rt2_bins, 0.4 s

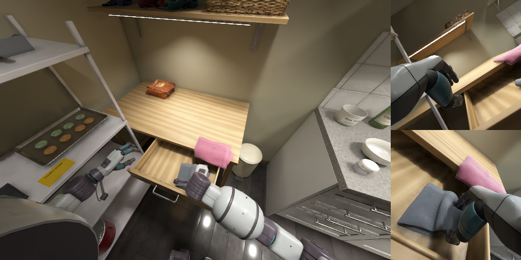R 443 54 744, -4 1 -100, 99 -12 -4, 85, tips 21 6 153, 30 112 155, 6 111 154. L 453 430 875, 71 -22 -67, -63 22 -74, 40, tips 21 -28 153, 30 -88 154, 6 -88 154. Base. Head 12 48. Camera 152 16 1506, 65 14 -74, 21 -98 0

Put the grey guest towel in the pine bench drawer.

0 126 123 150 128 127 128 74 128 128 128 128 127 128 128 128 128 128 128 128 128 128 128 168 128 128 128 128 128 128 128 128 128 128 128 128 128 128
